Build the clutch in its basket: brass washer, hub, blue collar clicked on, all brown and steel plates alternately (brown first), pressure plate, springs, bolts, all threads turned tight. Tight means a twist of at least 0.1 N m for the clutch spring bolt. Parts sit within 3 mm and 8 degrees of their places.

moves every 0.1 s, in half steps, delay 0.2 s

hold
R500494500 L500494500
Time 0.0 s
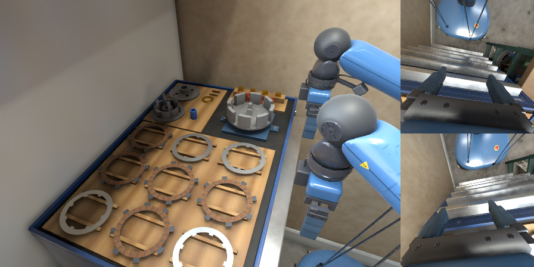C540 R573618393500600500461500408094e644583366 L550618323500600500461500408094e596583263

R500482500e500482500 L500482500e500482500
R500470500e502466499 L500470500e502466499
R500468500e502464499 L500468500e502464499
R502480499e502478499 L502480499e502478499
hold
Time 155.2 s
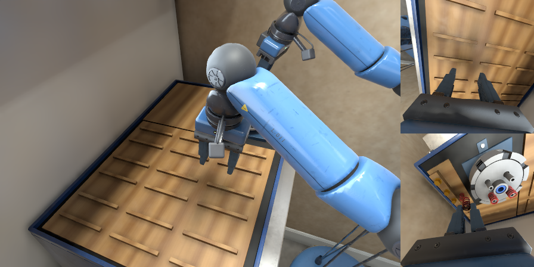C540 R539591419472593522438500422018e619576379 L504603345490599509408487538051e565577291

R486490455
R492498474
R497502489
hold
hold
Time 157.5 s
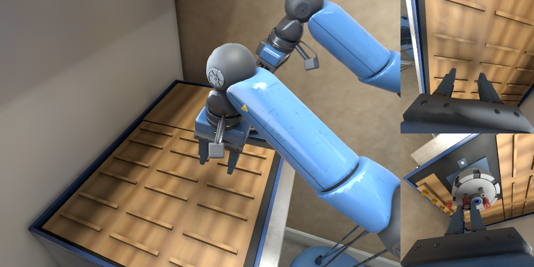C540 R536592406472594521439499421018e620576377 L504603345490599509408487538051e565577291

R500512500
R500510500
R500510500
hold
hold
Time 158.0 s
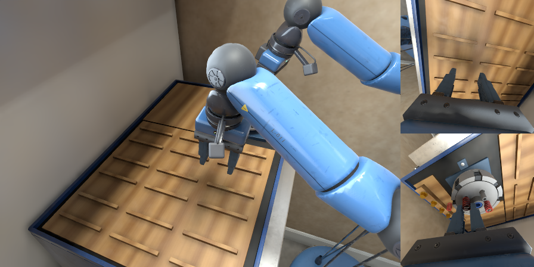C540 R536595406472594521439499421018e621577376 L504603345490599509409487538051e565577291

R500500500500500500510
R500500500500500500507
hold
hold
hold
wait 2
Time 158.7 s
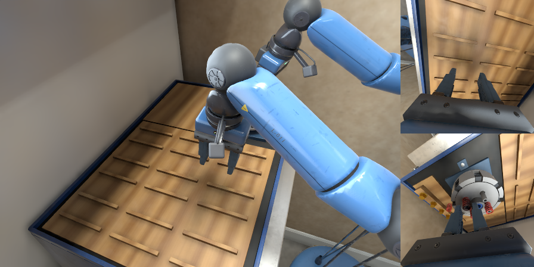C540 R536596406472594521439499421025e622577376 L504603345490599509408487538051e565577291

hold
R500492500500502500500
R500486503500504500500
R499482507500510500500
R500480514499518499500
R500486525499534499500
R500494537499550499500
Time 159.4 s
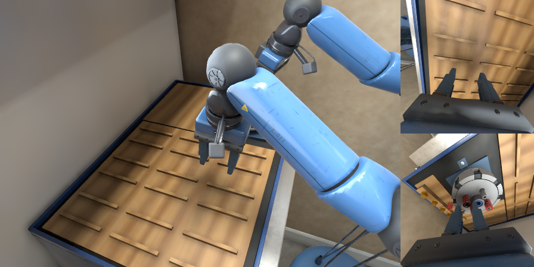C540 R536594407473594522436499423025e620576376 L504603345490599509409487538051e565577291

R499506548499564499500
R499516554499574499500
R499528554500578497500
R501538552500576497500
R502542551501574499500
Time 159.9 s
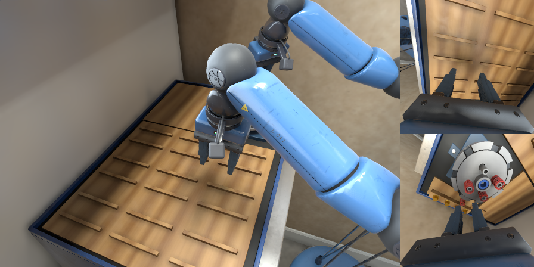C540 R536594417487594530407499464025e611574380 L504603345490599509409487538051e565577291

R501542547503568500500
R500536537506554500500
R500528525506540500500
R501518513503522500500
R500508506501510501500
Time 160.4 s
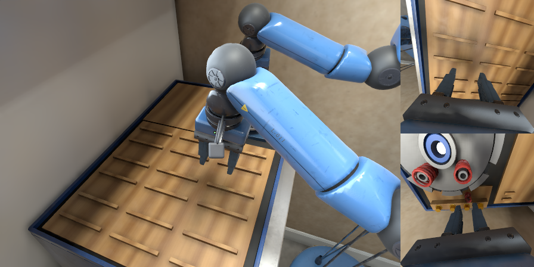C540 R536604430510594533404501528025e602571385 L504603345490599509409487538051e565577291

R501504501
R501502501
R500502500500500500500
R500500500
hold
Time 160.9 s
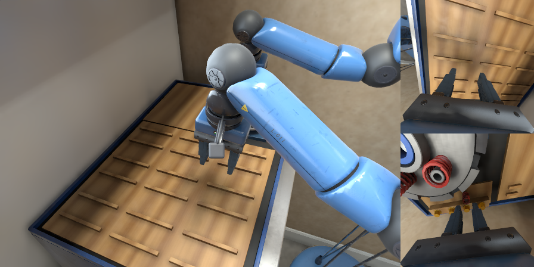C540 R536607432514593533408500539025e601570386 L504603345490599509409487538051e565577291

hold
hold
R500508500
R501518501
R501524501
R500522500
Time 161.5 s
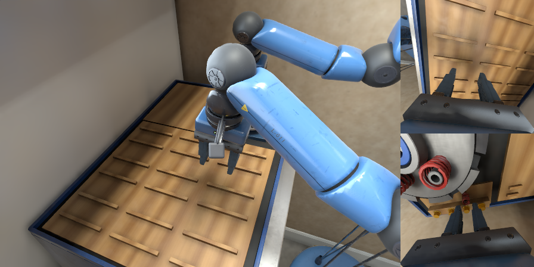C540 R536609433514593533408500539025e601570386 L504603345490599509409487538051e565577291

hold
R500502500
hold
R500500500500500500487
hold
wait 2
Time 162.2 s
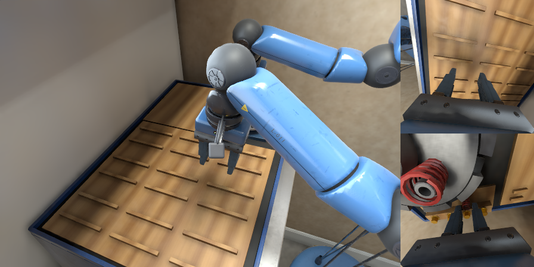C540 R536613433514593533408500539025e601571385 L504603345490599509408487538051e565577291

hold
hold
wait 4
R501492499
R501482499
R500462500
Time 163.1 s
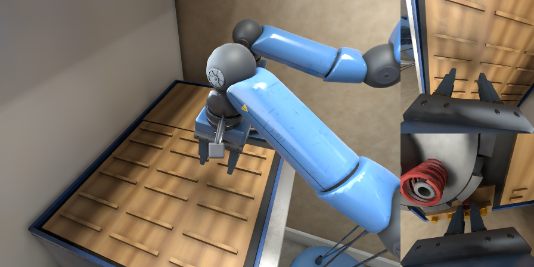C540 R536613433514593533408500539018e601571385 L504603345490599509408487538051e565577291

R500442500
R500430494503494506500
R497430486506484511500
R496440470506468511500
R495452455504454507500
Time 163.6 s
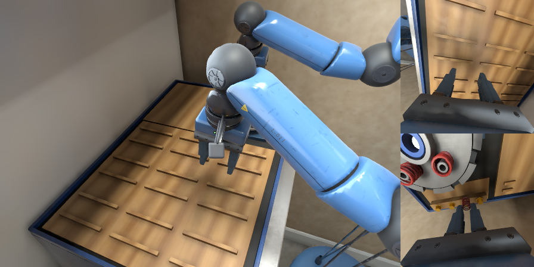C540 R536601432511593534407498537018e600570386 L504603345490599509408487538051e565577291

R492466441503438500500
R489476432501426493500
R488482425500420492500
R488486422499420490500
R490490426499424490500
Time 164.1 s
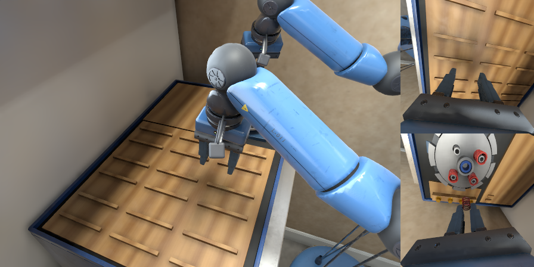C540 R534588419490592537401493489018e607573380 L504603345490599509409487538051e565577291

R492496432500430492500
R494502445501444496500
R496506462500460500500
R497508480500478503500
R497508491501492501500
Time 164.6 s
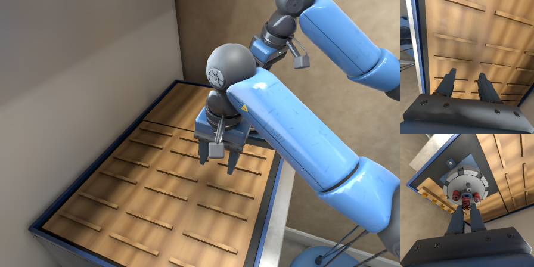C540 R531586400475594525429501429018e612575376 L504603345490599509408487538051e565577291

R500506497500498500500
R500502500500498500500
R500500500
hold
hold
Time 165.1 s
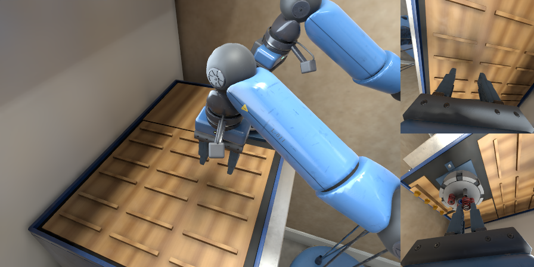C540 R531588397472593523438500422018e615575375 L504603345490599509409487538051e565577291

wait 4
R501500499
R504502496497500500500
R509506494
R506508497
R501510499
R501510499
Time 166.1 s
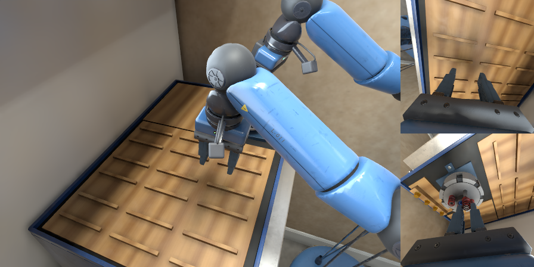C540 R532589396472594522437499422018e616576375 L504603345490599509408487538051e565577291

R501512499
R500516500
R499498501500500500500
hold
hold
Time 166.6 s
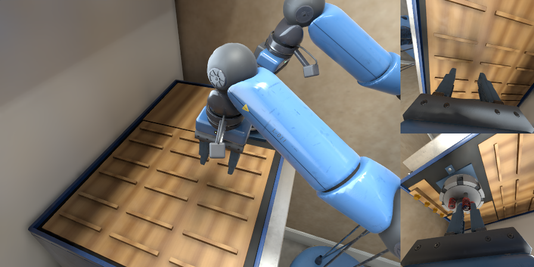C540 R532590396472593522438499422018e617576375 L504603345490599509409487538051e565577291

hold
hold
hold
R501502499
R500506500
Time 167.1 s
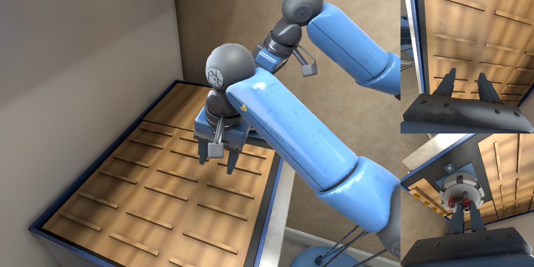C540 R532590396472593522438499422018e617576375 L504603345490599509408487538051e565578291

R499510501
R499512501
R500512500
R500510500
R500510500
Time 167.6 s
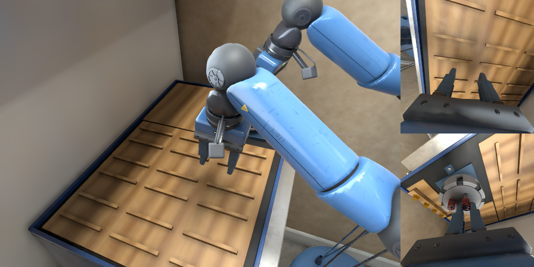C540 R532592396472593522438499422018e618576375 L504603345490599509408487538051e565577291

R500510500
R500510500
R500510500
R500506500
R500502500
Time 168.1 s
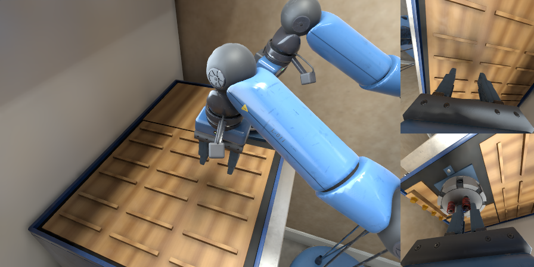C540 R532595396472593522438499422018e619576375 L504603345490599509409487538051e565577291

hold
hold
R500500500500500500510
R500500500500500500507
hold
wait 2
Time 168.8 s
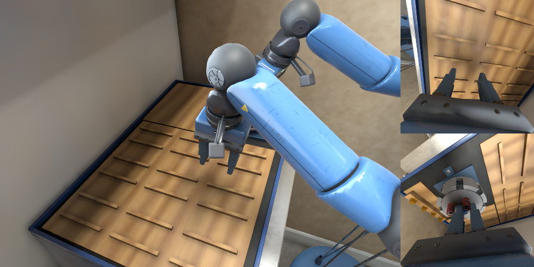C540 R532596396472593522438499422020e619576375 L504603345490599509409487538051e565577291

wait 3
R499500501
R497500500500500500487
hold
R500498500
hold
hold
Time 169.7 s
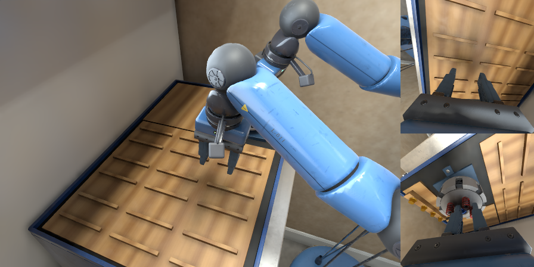C540 R531596397472593522438499422025e619576375 L504603345490599509408487538051e565577291

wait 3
R501498499
hold
R504498499
hold
hold
